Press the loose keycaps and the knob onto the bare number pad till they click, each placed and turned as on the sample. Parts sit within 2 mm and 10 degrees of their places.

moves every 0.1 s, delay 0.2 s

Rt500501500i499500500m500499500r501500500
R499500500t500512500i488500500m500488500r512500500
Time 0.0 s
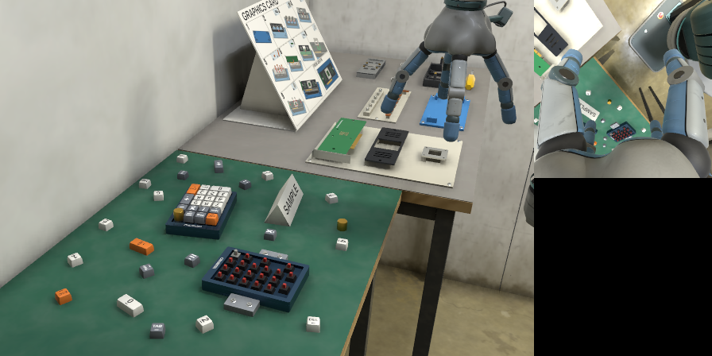C527 R571582467500600500479500402160t500407658i593500658m500593658r407500658e635525436

R497500501
R497500501t500511500i489500500m500489500r511500500
R498500500t500510499i490500499m500490499r510500499
Rt500511500i489500500m500489500r511500500
Rt500511500i489500500m500489500r511500500
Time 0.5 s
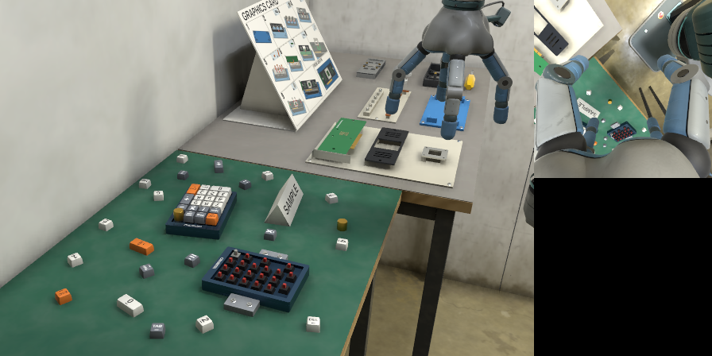C527 R570582468500600500479500402144t500419658i582500658m500582658r418500658e635525436

Rt500512500i489500500m500489500r511500500
Rt500511500i489500500m500489500r511500500 B502500502
Rt500511500i489500500m500489500r511500500 B512500508
Rt500512500i489500500m500489500r511500500 B526500518
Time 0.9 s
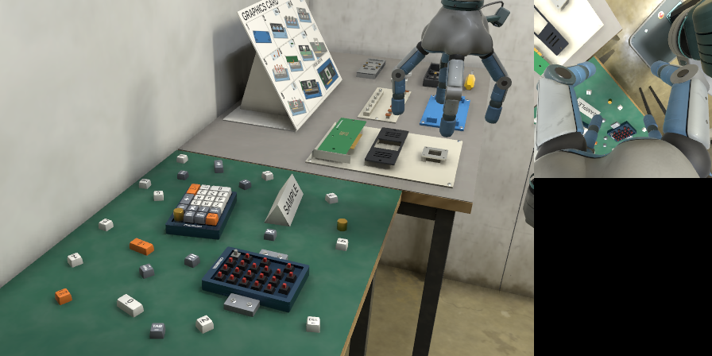C527 R570582468500600500479500402119t500432658i570500658m500570658r430500658e635525436

Rt500512500i489500500m500489500r511500500 B539501528
Rt500512500i489500500m500489500r511500500 B549502535
Rt500512500i488500500m500488500r512500500 B555502538
Rt500512500i488500500m500488500r512500500 B555502536
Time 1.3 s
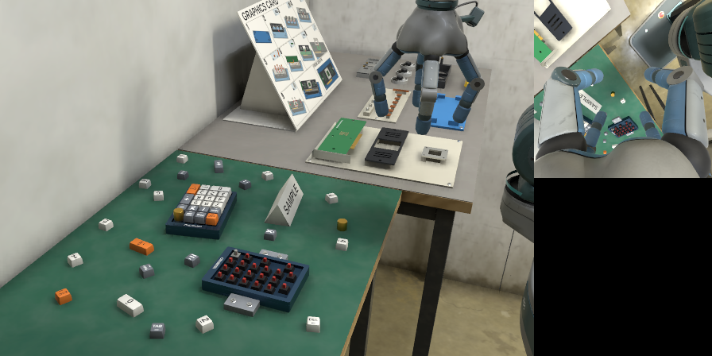C527 R557582466500600500484500401092t500446658i557500658m500557658r443500658e623525438

Rt500513500i487500500m500487500r513500500 B551502534
Rt500513500i487500500m500487500r513500500 B543501529
Rt500512500i487500500m500487500r513500500 B531501520
Rt500506500i487500500m500487500r513500500 B516500510
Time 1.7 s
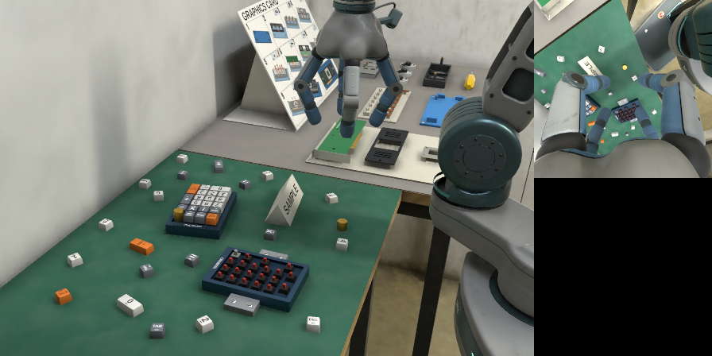C527 R526583459500600500495500400064t500461658i544500658m500544658r456500658e595525439

Rt500502499i497500499m500497499r503500499
Rt500510496i487500495m500487495r513500495
Rt500501499i498500499m500498499r502500499
Rt500507498i488500496m500488496r512500496
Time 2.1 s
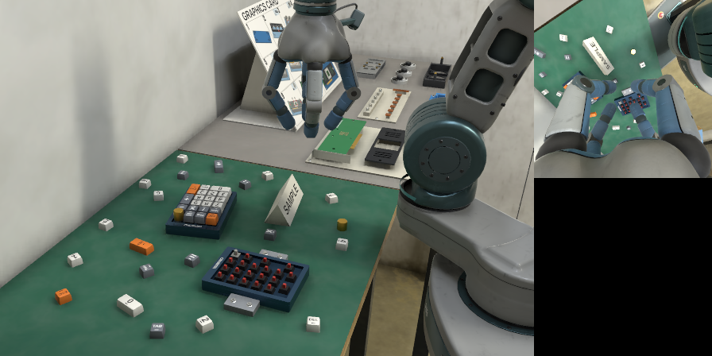C527 R516582456500600500499500400040t500472658i530500658m500530658r470500658e585525438

Rt500510496i482500492m500482492r518500492
Rt500515493i476500488m500476488r524500488
Rt500495502i506500503m500506503r494500503
Rt500488505i515500507m500515507r485500507
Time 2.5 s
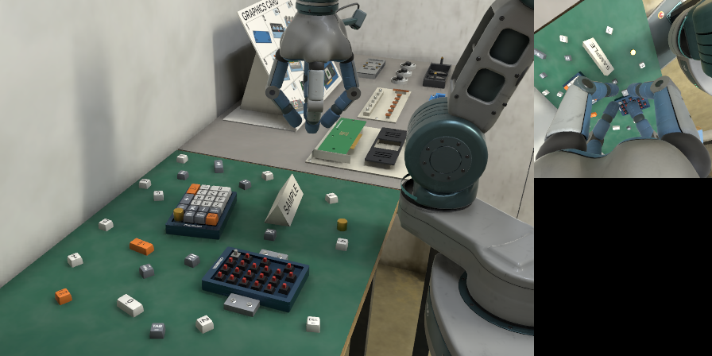C527 R516582456500600500499500400021t500479655i520500654m500520654r480500654e586525438

hold
Ri508500504r492500504
hold
R497500500500501500500m500501501
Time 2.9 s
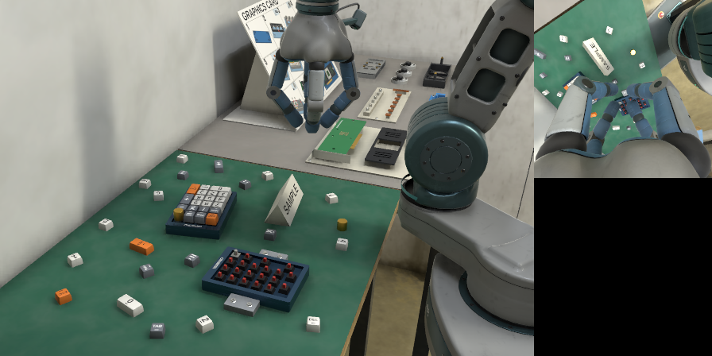C527 R516582456500600500499500400027t500476656i522500655m500522655r478500655e586525438

R489499501500504500500
R478498503500507500500
R468499504500510500500
R460501504500513500500e462492507
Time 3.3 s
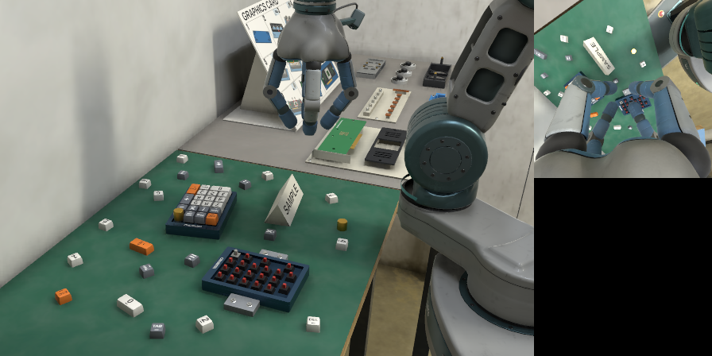C527 R514582456500600500496500400034t500473657i527500658m500527657r473500658e584524439

R453504504500515500500e456494509
R448507505500517501500e450497508
R444511505500518501500e447501507
R445515504500518501500e447504506
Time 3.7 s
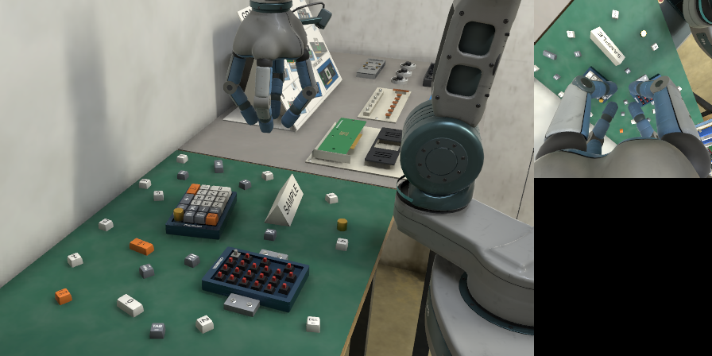C527 R498582458501600500478500402034t500473657i527500658m500527658r473500658e567521441

R448519503501517501500e450507505
R453520502501516501500e456510504
R460519501501514501500e462511503
R469516501500511501500
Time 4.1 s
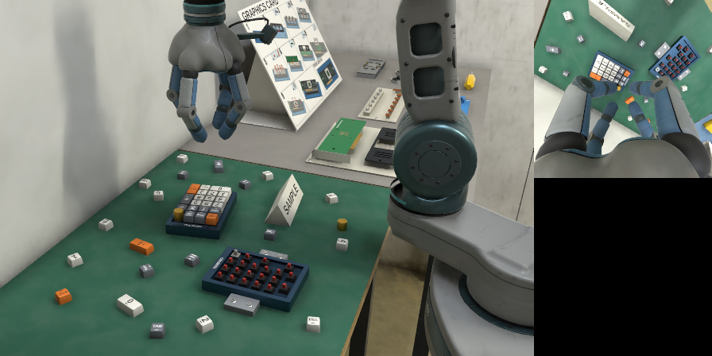C527 R474589460501600500453500412034t500473657i527500658m500527658r473500658e544523444

R479512500500507501500
R489507500500504501500
hold
hold
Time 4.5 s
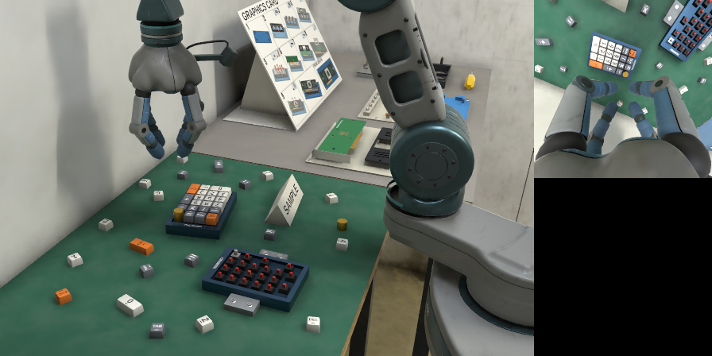C527 R461595460501600500440500420034t500473657i527500658m500527658r473500658e530527445

hold
hold
R506500495500503500500
R514500489500507500500
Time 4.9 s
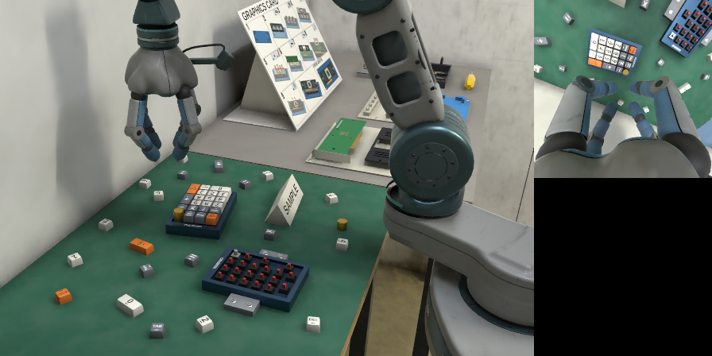C527 R460596460500600500438500421034t500473657i527500658m500527658r473500658e530527445

R522499483501515500500
R528499478500524500500
R534500472500533500500
R539500469500539500500
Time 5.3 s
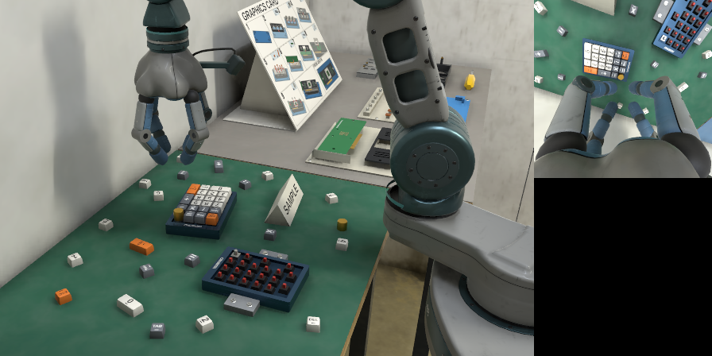C527 R465596456500600500429500429034t500473657i527500658m500527658r473500658e536525443

R540500468500542499500
R540502469499543499500
R535510472499543499500
R529519477499542499500e525503495
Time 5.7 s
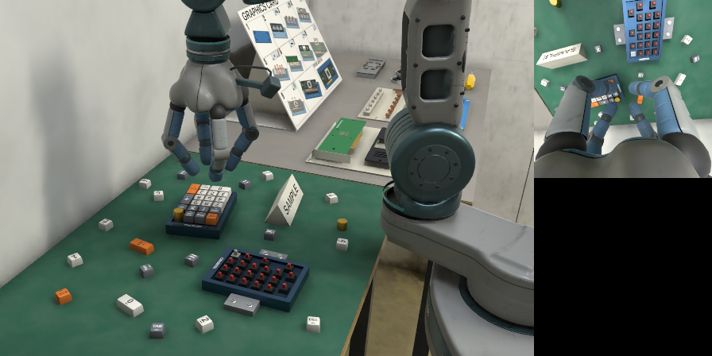C527 R481596443499600501403499477034t500473657i527500658m500527658r473500658e552521437

R520524484499539499500e514502497
R512524491499534499500
R506520495499525500500
R502514498500516500500
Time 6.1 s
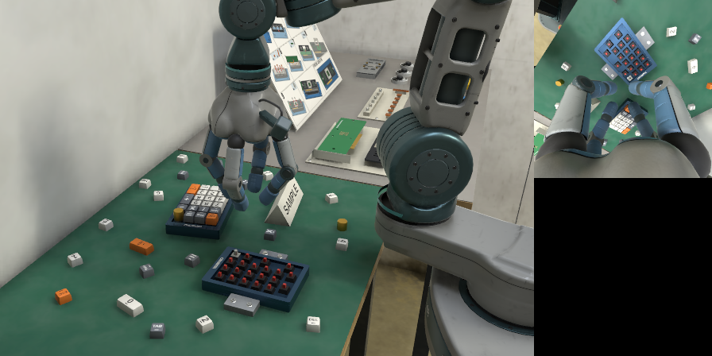C527 R493604434500600501407499538034t500473657i527500658m500527658r473500658e564522434

R501507500500508500500
hold
hold
R500500500500500500500
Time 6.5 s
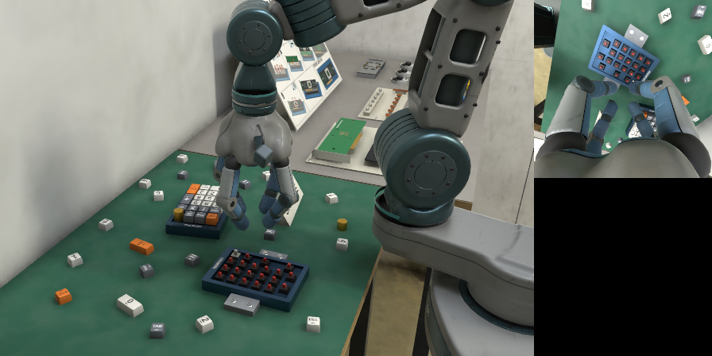C527 R495610432500600500421500562034t500473657i527500658m500527658r473500658e564522433

hold
R499500499t500494501i506500500m500506500r494500500
R492500496
R484500491t500495500
R474500485
R467500480500501500500
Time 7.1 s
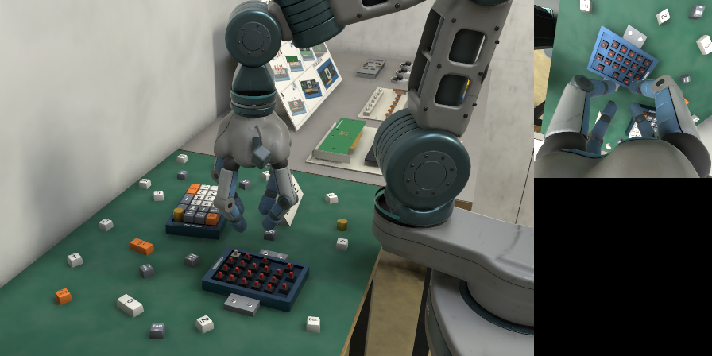C527 R495610432500600500421500562039t500471658i529500658m500529658r471500658e562522432

R459500475
R454500473500501500500
R452500472
R454502472500501501500
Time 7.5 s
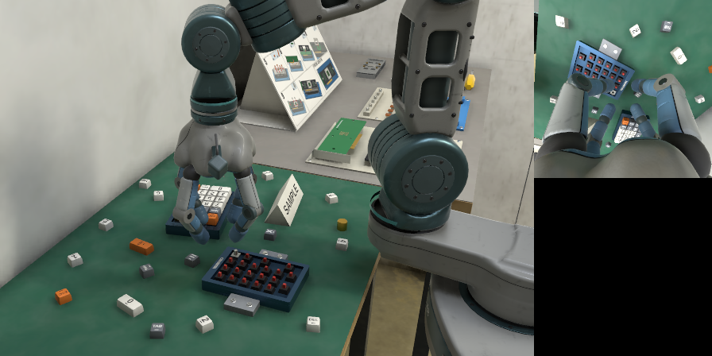C527 R480610423500600500422500562046t500468657i532500658m500533658r468500658e548521428

R459510475
R465519480500501501500
R475525486500501501500
R486526492500501501500
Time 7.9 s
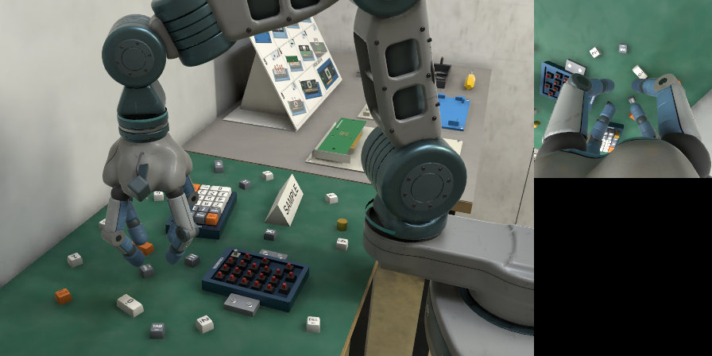C527 R461612411501600500423501563046t500467657i532500658m500533658r468500658e528524421

R494522496
R498516499
R500508500
hold
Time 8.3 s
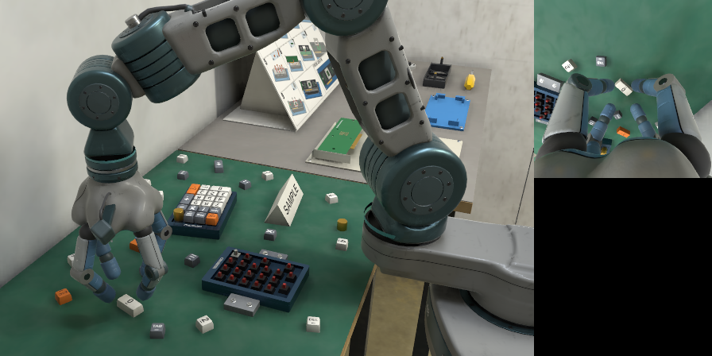C527 R453622407501600500423501564046t500467657i532500658m500533658r468500658e518528417

hold
hold
Ri498500500m500499500r502500500
R500502501t500501500i499500500r501500500
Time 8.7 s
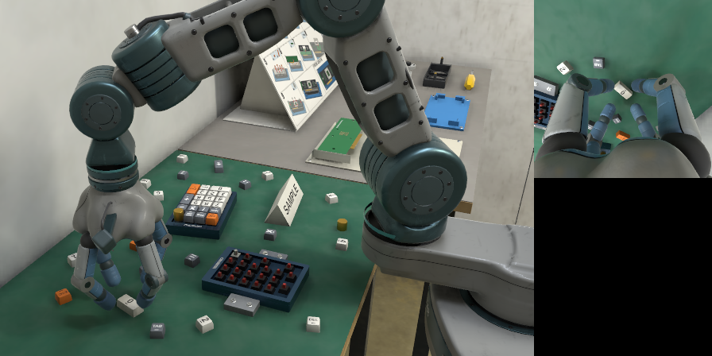C527 R453624407500600500423500564046t500467657i532500658m500533658r468500658e517528417

R500505501
R500506500
R500505500
R500505500
R500506500
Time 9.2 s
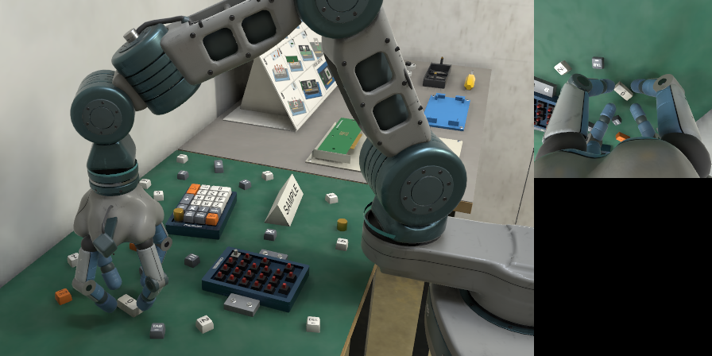C527 R453626407500600500423500564044t500468657i531500658m500532658r469500658e517529417

R500506500
R500506500
R500506500
R500506500
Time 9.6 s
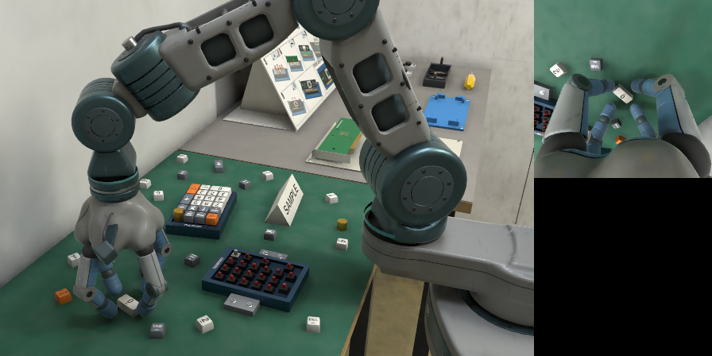C527 R453628407500600500423500564044t500468657i531500658m500532658r469500658e516529417

R500500500
hold
hold
hold
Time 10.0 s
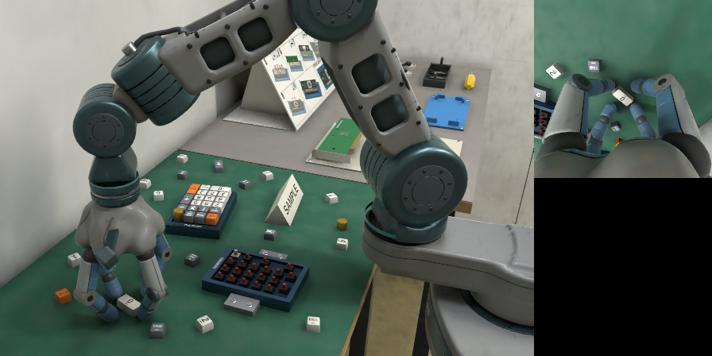C527 R453630407500600500423500564044t500468657i531500658m500532658r469500658e515529417

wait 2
Rt500501500i499500500m500499500r502500500
R501501500t500511500i488500500m500488500r513500500
R501501500500500501500
Rt500512500i487500500m500488500r513500500
Rt500501499i499500498m500497498r501500498
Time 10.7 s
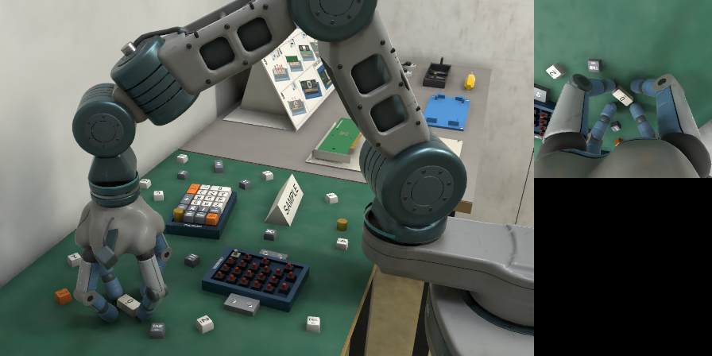C527 R453630407500600500423500564040t500471657i530500658m500530658r471500658e515529417

Rt500503497i498500497m500493496r503500497
R500503500t500506495i495500495m500487493r506500495
Rt500507496i493500496
Rt500509497i493500497m500487495r507500497
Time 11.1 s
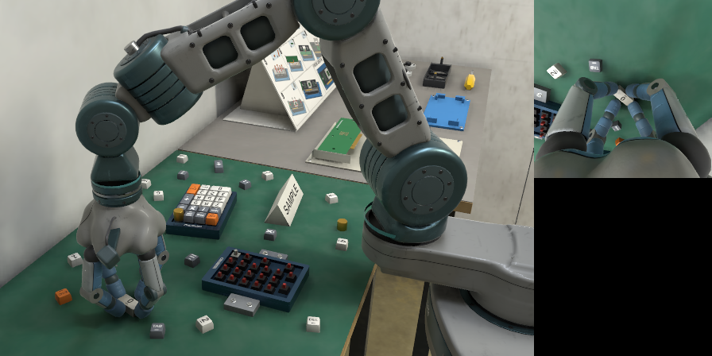C527 R453630407499600500423499564032t500475658i520500657m500526659r481500657e516529417

Rr504500498
Ri497500499m500487495
Rt500508497
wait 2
R501493500499497500500
R504485500499493500500
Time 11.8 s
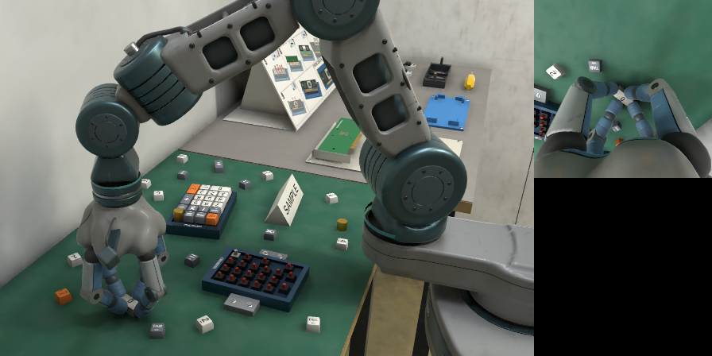C527 R453630407499600500423499564030t500476657i516500654m500525658r485500654e516529417

R511476501500485500500
R520473502501476500500
R532478504500467500500
R543486505500460499500
